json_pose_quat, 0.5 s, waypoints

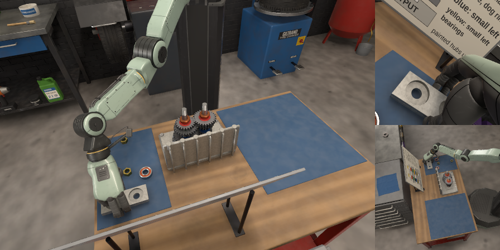R 829 -72 25, -2 -1 -100, 86 51 -2, 52, tips 20 20 149, 31 91 150, 8 91 150, -13 50 69. Base. Camera 1082 242 666, -68 -20 -70, -23 97 -6
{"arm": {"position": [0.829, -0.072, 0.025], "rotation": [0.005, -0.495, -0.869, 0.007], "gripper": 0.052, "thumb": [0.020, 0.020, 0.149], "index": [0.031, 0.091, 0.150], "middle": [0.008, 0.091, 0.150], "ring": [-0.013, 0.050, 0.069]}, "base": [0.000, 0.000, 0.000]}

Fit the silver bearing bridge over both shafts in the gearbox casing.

{"arm": {"position": [0.830, -0.072, 0.029], "rotation": [0.005, -0.495, -0.869, 0.006], "gripper": 0.037, "thumb": [0.022, 0.051, 0.142], "index": [0.030, 0.075, 0.147], "middle": [0.007, 0.076, 0.146], "ring": [-0.014, 0.051, 0.067]}}
